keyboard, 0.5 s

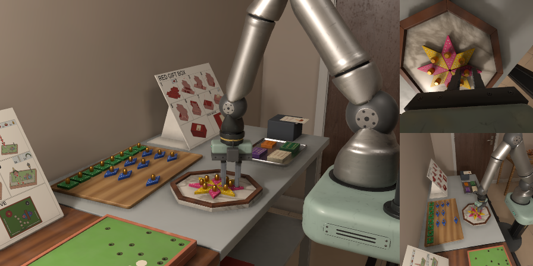R 93 494 1188, 0 100 0, 100 0 3, 26. Camera 526, 0 28 96, 100 -1 0

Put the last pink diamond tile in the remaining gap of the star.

> r9
